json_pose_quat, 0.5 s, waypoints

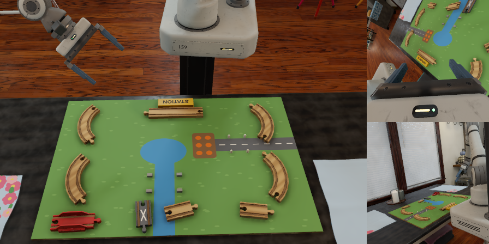R 451 -231 225, 14 73 -67, 64 -58 -50, 110. Camera 1204 45 828, -68 -6 -74, -8 100 0
{"arm": {"position": [0.451, -0.231, 0.225], "rotation": [0.355, -0.866, -0.291, -0.198], "gripper": 0.110}}

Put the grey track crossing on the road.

{"arm": {"position": [0.627, -0.202, 0.148], "rotation": [0.187, -0.961, -0.203, 0.020]}}
